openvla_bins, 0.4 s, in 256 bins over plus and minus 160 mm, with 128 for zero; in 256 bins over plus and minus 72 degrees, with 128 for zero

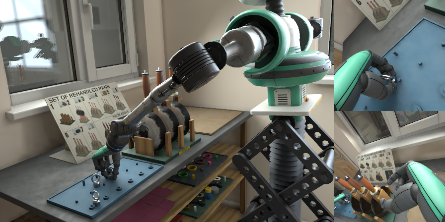R 192 -271 1450, -47 67 -58, -82 -10 56, 21, tips 14 22 125, 15 72 126, 6 43 74, -10 40 66, -22 39 59. L -194 224 1059, 5 97 24, 77 11 -63, 12, tips 15 -32 124, 24 -59 125, 6 -60 125, -10 -40 60, -21 -39 54. Base. Camera 490, -6 -97 -25

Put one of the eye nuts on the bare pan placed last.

128 128 128 128 128 128 56 128 128 128 128 128 128 128 128 128 128 128 128 128 128 128 131 90 127 128 128 128 0 129 126 128 128 129 128 128 128 128 128 127 127 127 127 126 128 128 128
